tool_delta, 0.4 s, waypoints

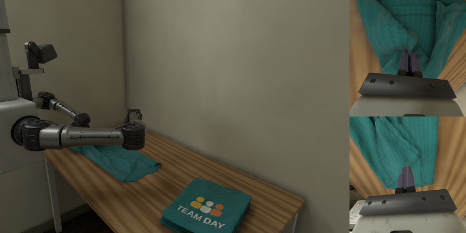R -238 557 1279, -11 99 10, 71 0 70, 0. L -568 632 1448, -3 96 28, 63 -20 75, 4. Base. Camera 690, 1 29 96, 100 -3 0

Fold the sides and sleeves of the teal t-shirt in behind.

R458474495498493523501 L499513512497500499501
